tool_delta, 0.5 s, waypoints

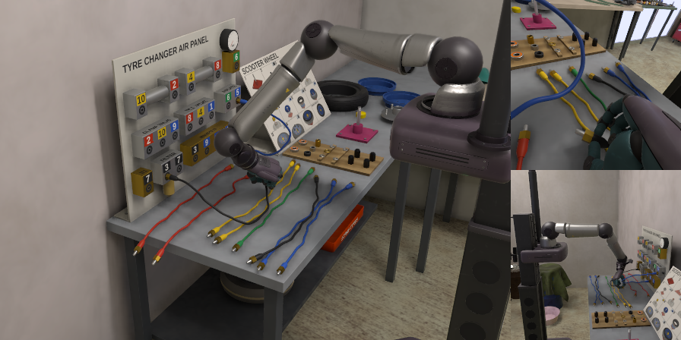R 32 785 1487, -6 90 42, 99 0 14, 1, tips 18 35 106, 18 58 108, 7 45 63, -10 42 56, -22 42 51. Base. Camera 1616, 0 45 89, 100 -1 0

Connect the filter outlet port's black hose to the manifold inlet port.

R524450438524500470499t501515492i503485491m500499500r500500500l500500500 B500500500
